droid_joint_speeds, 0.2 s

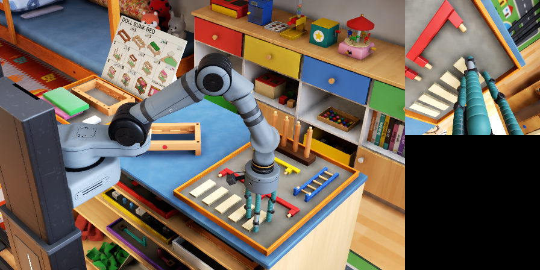R joints 47 5 46 105 -9 33 -60, 391 -414 22, -1 0 -100, -1 -100 0, 56. Torso joints 735. Base. Camera -579 -1087 1106, 61 57 -55, 69 -73 1

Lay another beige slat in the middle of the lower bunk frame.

[0.00, 0.00, 0.01, -0.02, 0.00, 0.01, 0.00, 0.56, 0.000, 0.000, 0.000, 0.00]
